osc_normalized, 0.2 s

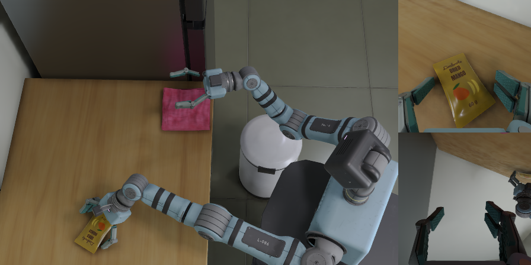R 619 -113 1080, 78 62 8, -58 76 -29, 85. L 673 346 916, 43 55 -72, 83 -55 7, 116. Camera 109 625 2555, 23 -39 -89, -89 -45 -4

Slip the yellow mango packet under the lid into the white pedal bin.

[0.000, 0.000, 0.000, 0.000, 0.000, 0.000, -0.42, -0.002, -0.013, 0.025, -0.028, -0.010, -0.002, -0.55]
